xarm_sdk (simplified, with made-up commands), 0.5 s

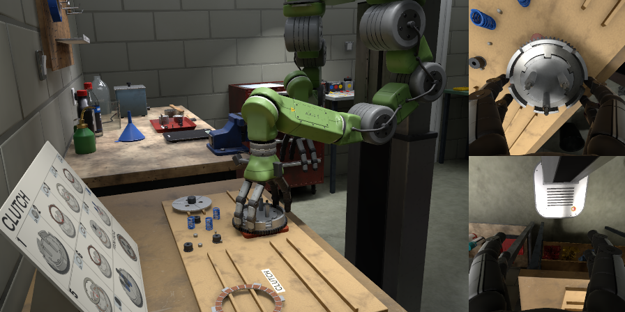R 149 -121 56, 0 0 -100, 0 100 0, 126, tips 18 -74 147, 18 74 147, -18 74 147, -18 -74 147. L 431 196 47, 0 0 -100, -91 -42 0, 120, tips 18 67 146, 18 -69 146, -18 -67 147, -18 67 147. Base. Camera 819 993 430, -36 -90 -26, -92 38 -4
right.set_servo_cartesian([149.1, -120.6, 56.3, 180.0, -0.1, 180.0])
right.set_gripper_position(850)
right.move_thumb(18.4, -73.8, 146.7)
right.move_index(18.4, 73.6, 146.7)
right.move_middle(-18.4, 73.6, 146.7)
right.move_ring(-18.4, -73.6, 146.7)
left.set_servo_cartesian([430.8, 196.2, 46.7, -179.9, 0.0, -65.3])
left.set_gripper_position(809)
left.move_thumb(18.0, 67.4, 146.1)
left.move_index(18.4, -68.5, 146.3)
left.move_middle(-18.4, -67.2, 146.5)
left.move_ring(-18.4, 66.6, 146.7)
base.move(0.0, 0.0, 0.0)

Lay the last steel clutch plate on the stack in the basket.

right.set_servo_cartesian([149.0, -120.6, 56.3, 180.0, 0.0, 180.0])
left.set_servo_cartesian([432.2, 199.3, 64.1, -179.9, 0.1, -65.8])
left.set_gripper_position(850)
left.move_thumb(19.0, 74.7, 147.0)
left.move_index(18.4, -74.7, 147.0)
left.move_middle(-18.4, -74.2, 146.5)
left.move_ring(-18.4, 73.9, 146.7)
base.move(-0.2, 0.0, 0.0)
